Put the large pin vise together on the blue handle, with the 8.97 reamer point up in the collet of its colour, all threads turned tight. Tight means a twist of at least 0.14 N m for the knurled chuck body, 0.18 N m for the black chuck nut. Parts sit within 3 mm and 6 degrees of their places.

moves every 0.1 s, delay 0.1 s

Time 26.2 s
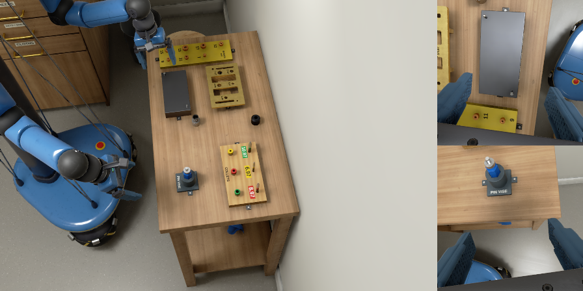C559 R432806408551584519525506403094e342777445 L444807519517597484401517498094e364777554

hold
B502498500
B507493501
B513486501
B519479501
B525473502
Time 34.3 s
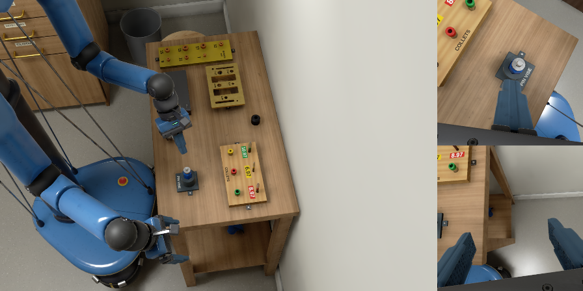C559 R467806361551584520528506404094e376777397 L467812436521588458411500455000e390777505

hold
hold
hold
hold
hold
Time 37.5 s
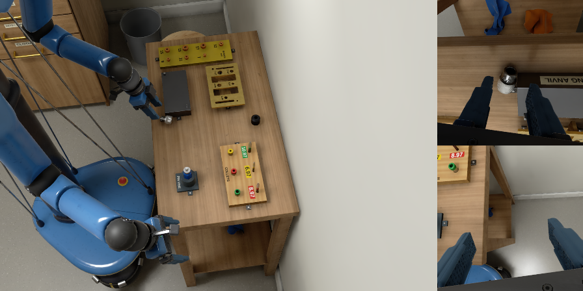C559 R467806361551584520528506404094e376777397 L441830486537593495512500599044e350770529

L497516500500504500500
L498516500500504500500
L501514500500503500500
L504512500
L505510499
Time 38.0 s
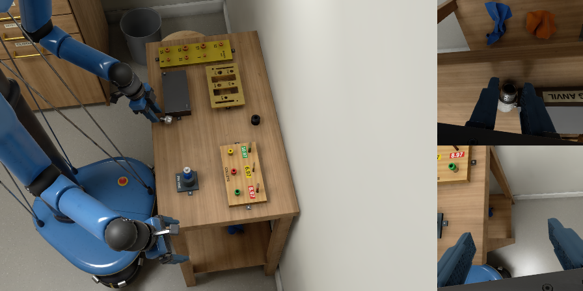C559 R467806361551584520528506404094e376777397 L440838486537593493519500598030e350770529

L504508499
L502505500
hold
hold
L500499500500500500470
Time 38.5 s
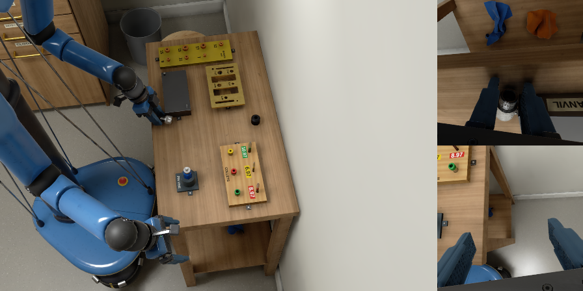C559 R467806361551584520528506404094e376777397 L442842486537593493519500598030e351771527

hold
hold
hold
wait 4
L499499498
L499497495
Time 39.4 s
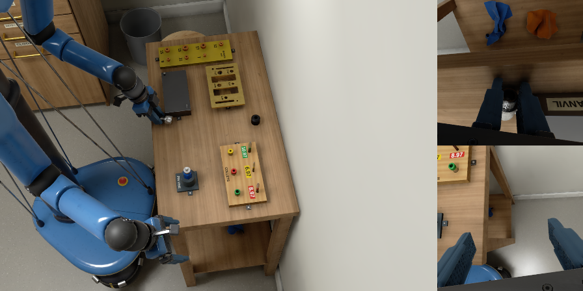C559 R467806361551584520528506404094e376777397 L442842486537593493519500598022e351771527

L499497491
L498498488
L498499487
L498499488
L499501491
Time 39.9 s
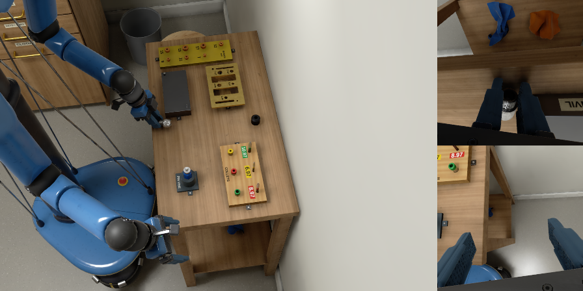C559 R467806361551584520528506404094e376777397 L441841482537593493519500598022e355771530

L499503494500500500522
hold
hold
hold
L500500500
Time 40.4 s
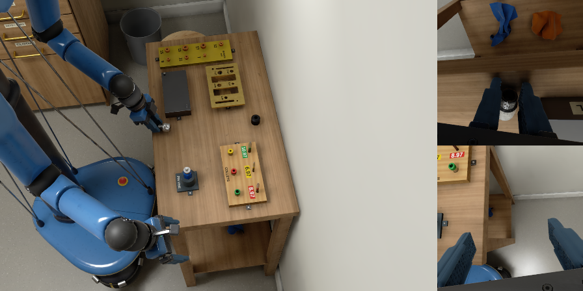C559 R467806361551584520528506404094e376777397 L440842478537593493519500598025e357772530

hold
hold
hold
L506499498499500496500
L512498496499500492500
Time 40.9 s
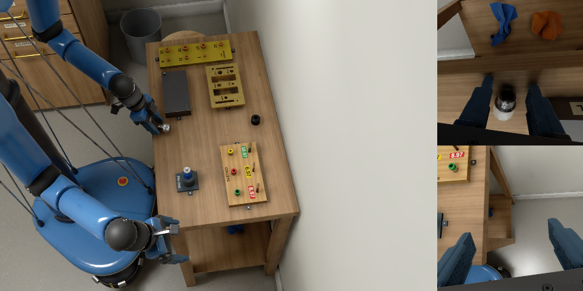C559 R467806361551584520528506404094e376777397 L440842478537593493519500598044e357772530

L515499497499500491500
L514500497499500492500
L508500498499500495500
hold
hold
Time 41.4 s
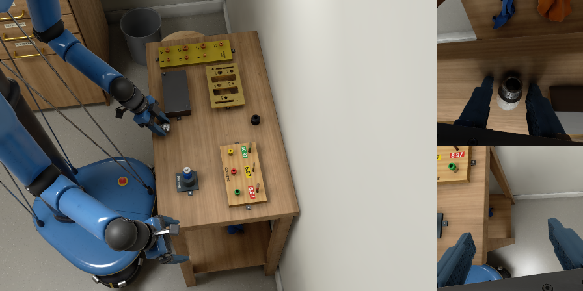C559 R467806361551584520528506404094e376777397 L447842476549587491519500598044e358772530

L500499500500500500460
L500500500500500500460
L500500500500500500460
hold
hold
L500500500500500500466
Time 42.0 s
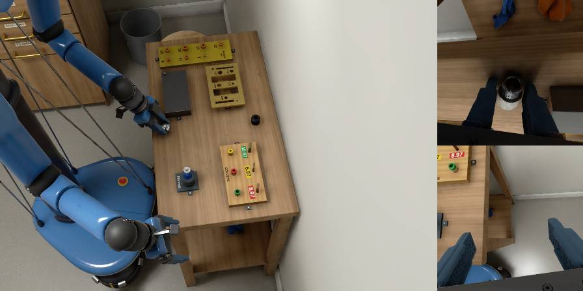C559 R467806361551584520528506404094e376777397 L447842476549587491519500598029e358772530

hold
hold
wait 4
L500488500
L500475499499499500500
L502467495496496500500
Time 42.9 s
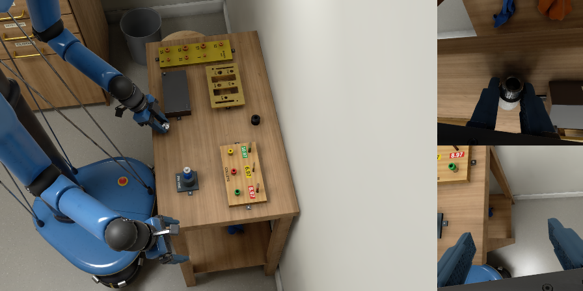C559 R467806361551584520528506404094e376777397 L447838476549587491518500598029e357772531

L504464489491491501500
L508471479481483502500
L511481470473476504500
L513486467470473506500
L513487467470472508500
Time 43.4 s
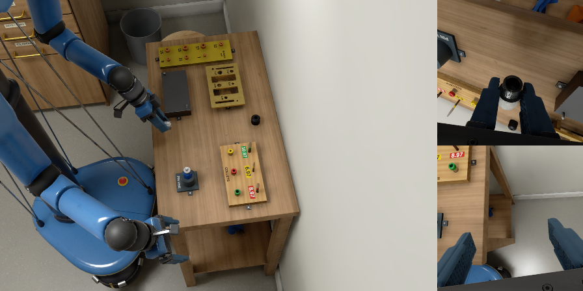C559 R467806361551584520528506404094e376777397 L450824465549584477488532594029e359773529

L513487468469472510500
L512486468469473511500
L512486469469474512500
L513486470469474513500
L513487472470475515500
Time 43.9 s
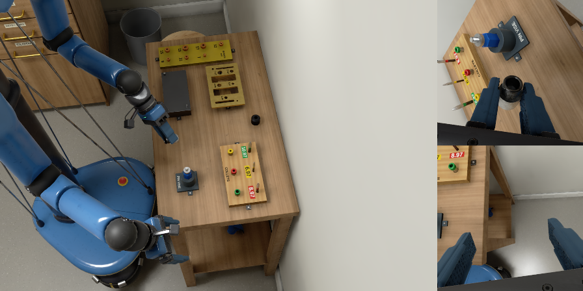C559 R467806361551584520528506404094e376777397 L457817447548576455438565543029e366775524

L513486473470476516500
L514486474469476517500
L514486475469477518500
L514486476470478520500
L513487478471480521500
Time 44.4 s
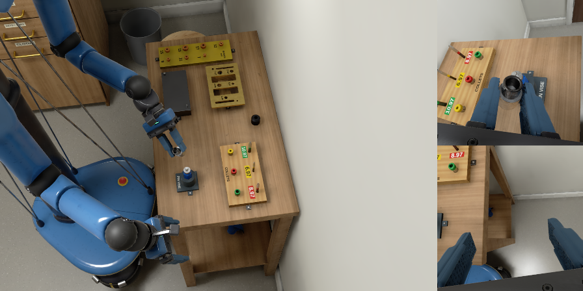C559 R467806361551584520528506404094e376777397 L464809432548561438413543475029e372777518

L512489481473482519500
L511494485477485516500
L507503491486491510500
L502510497495496504500
L500508500
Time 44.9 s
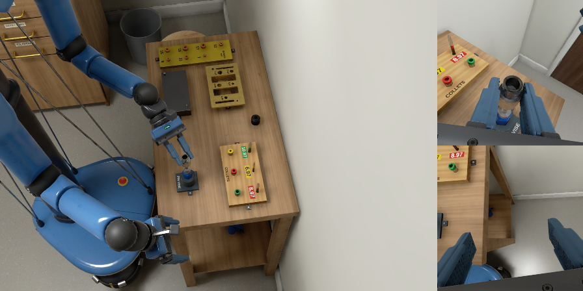C559 R467806361551584520528506404094e376777397 L470808424549550429418500443029e377778514

hold
hold
hold
L500502500499500500500
L499506500
L499511500
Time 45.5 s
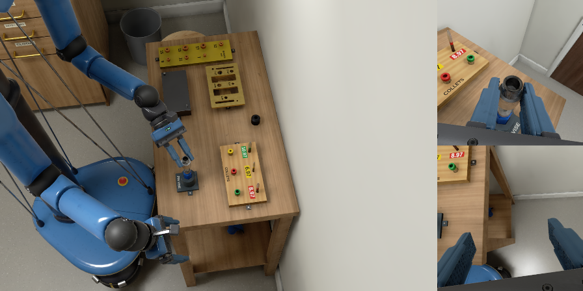C559 R467806361551584520528506404094e376777397 L470810424550550429418500443029e377778514

L500513500
L500511500
L500508500
L499506500
L500504500
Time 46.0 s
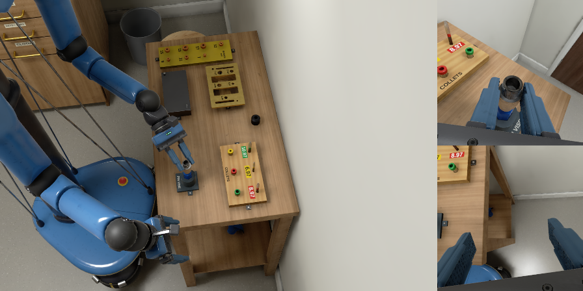C559 R467806361551584520528506404094e376777397 L470816424550550429418500443029e377778514

hold
L500500501
hold
hold
L500501500500500500513
hold
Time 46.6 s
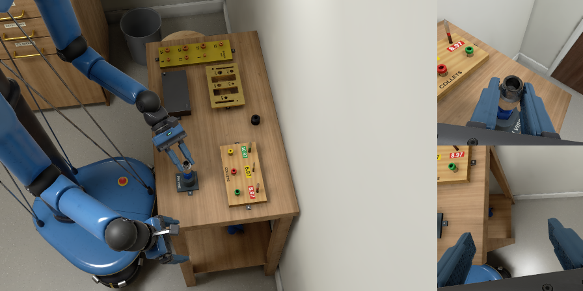C559 R467806361551584520528506404094e376777397 L470817424550549429418500443029e378778514

hold
hold
hold
hold
L499499500501501500500
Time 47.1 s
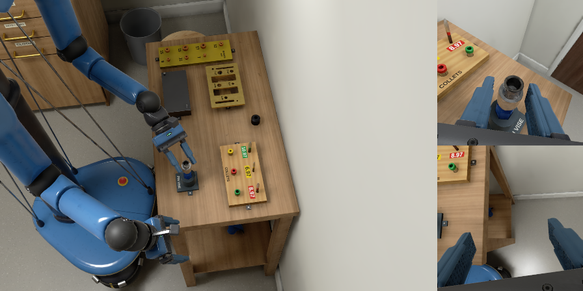C559 R467806361551584520528506404094e376777397 L470817424550549429418500443042e378778514

L499500500506502504500
L499501500513502509500
L500503500519502513500
L500504501523503516500
L500503501525504517500
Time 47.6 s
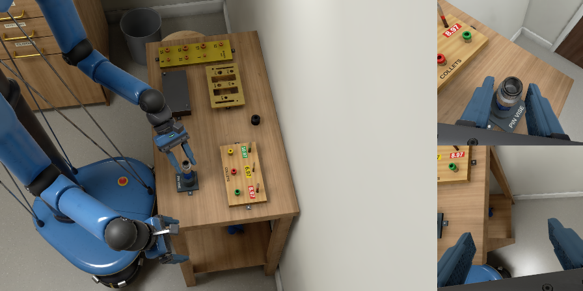C559 R467806361551584520528506404094e376777397 L469818424539571441416500446042e383778510

L499503501526504518500
L498503502526503517500
L498502502525503515500
L498502502522502513500
L498501501518501511500
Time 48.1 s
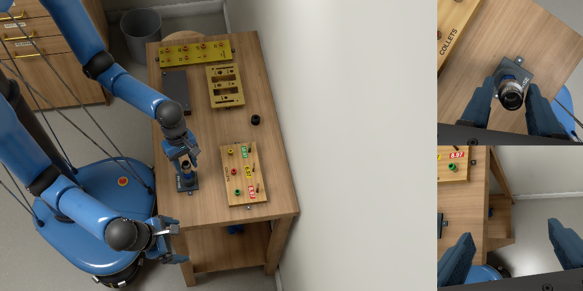C559 R467806361551584520528506404094e376777397 L469820425511597481413500451042e403773492

L499500501513500509500
L499500501509500506460
L499500501505500503460
L499500500502500501460
hold
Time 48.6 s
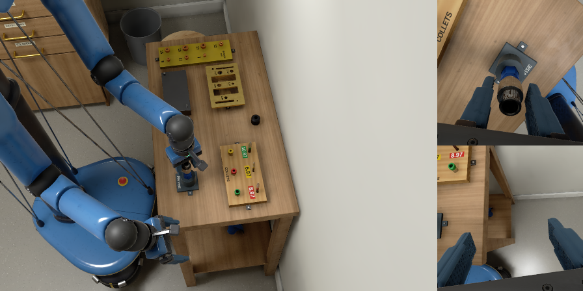C559 R467806361551584520528506404094e376777397 L469820425500600500413500451042e412768481

hold
L500500500499500500470
hold
hold
L500501500500525500500
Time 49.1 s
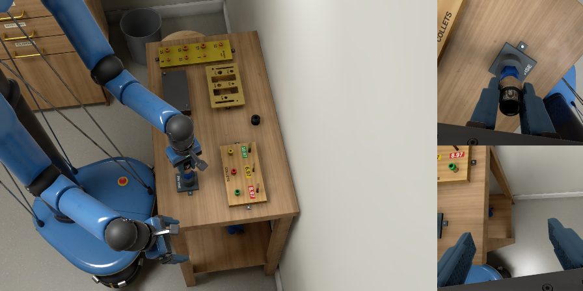C559 R467806361551584520528506404094e376777397 L469820425500600500413500451029e412768481

L500501500500549499500
L500501500500557499500
L500501500500558500500
L500501500500558500500
L499501500499558500500
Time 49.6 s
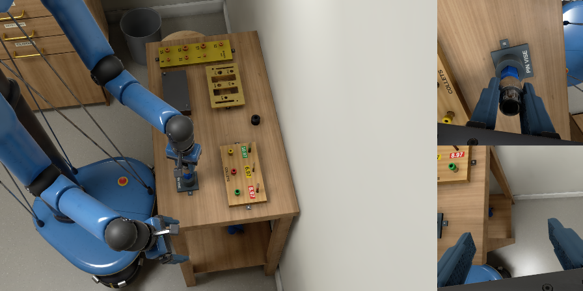C559 R467806361551584520528506404094e376777397 L469820425500600500404500529029e412767481

L499501500499558500500
L499501500500558500500
L499501500500558500500
L499501500500558500500
L499501500500558500500
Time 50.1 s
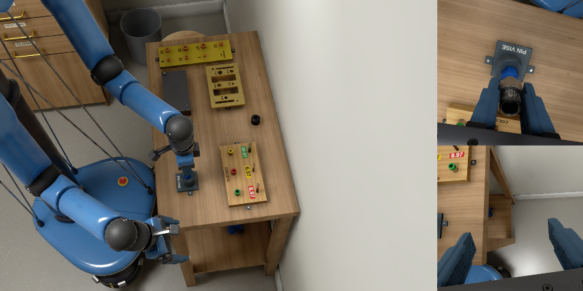C559 R467806361551584520528506404094e376777397 L469820425500600500494500600029e412768481

L499501501500558500500
L499501501500558501500
L499501501500558501500
L499501501500558500500
L499501501500558500500
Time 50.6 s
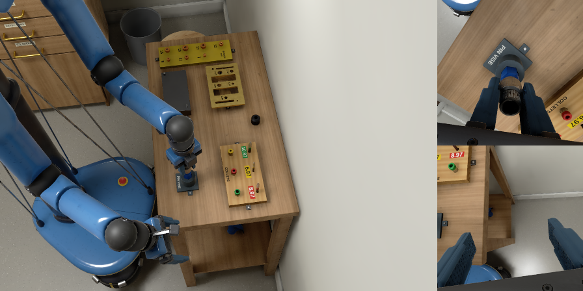C559 R467806361551584520528506404094e376777397 L469820425500600500586500550029e412767481

L499501501500558500500
L499501501500558501500
L499501501500558501500
L499501501500557500500
L499501501500557500500
